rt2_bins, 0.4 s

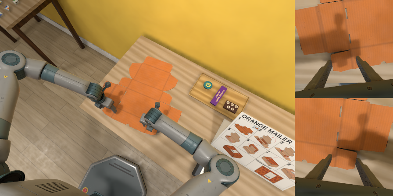R 529 -146 36, 0 6 -100, 0 -100 -6, 79. L 529 149 37, 0 -5 -100, 0 -100 5, 79. Base. Camera 347 -247 1042, 32 19 -93, 42 -91 -4

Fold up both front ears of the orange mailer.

0 128 127 115 128 128 128 100 128 129 116 128 128 128 100 128 128 128
